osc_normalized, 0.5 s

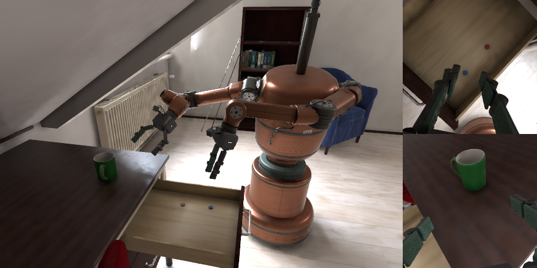R 583 -691 241, 71 -45 -54, -51 -86 6, 138. L 630 -371 196, 17 -29 -94, -87 -50 0, 40. Camera 1453 -246 742, -89 -18 -42, -20 98 1

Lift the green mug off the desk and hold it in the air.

[0.333, -0.340, -0.094, -0.082, -0.237, -0.071, -1.00, 0.000, 0.000, 0.000, 0.000, 0.000, 0.000, 0.41]
